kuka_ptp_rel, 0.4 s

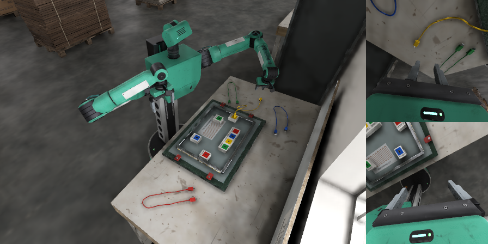R joints 123 66 -80 132 -51 109 -106, 333 -277 299, 0 0 -100, 0 -100 0, 110. L joints 124 68 -126 110 101 -108 3, 444 461 120, -36 25 -90, -56 -83 0, 38. Torso joints 589. Base. Camera 1093 -696 1053, -56 41 -72, 61 79 -3

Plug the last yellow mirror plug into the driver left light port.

L: PTP_REL {A1 -4.54, A2 -2.18, A3 -3.82, A4 -1.71, A5 -10.30, A6 -2.34, A7 -12.90}
